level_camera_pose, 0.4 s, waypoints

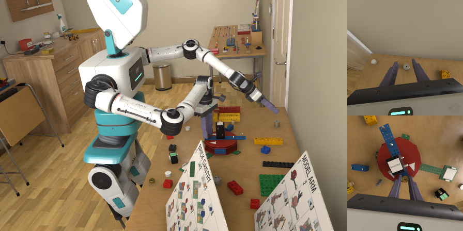R 85 736 1334, 0 100 0, -63 0 -78, 24. L 434 704 1479, 71 70 7, 9 0 -100, 49. Base. Camera 1607, -4 42 91, 99 10 0
R521684584500600500437500422024 L609676620571570507509500400049 B500500500

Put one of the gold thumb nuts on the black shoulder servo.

R521684583500600500400500492035
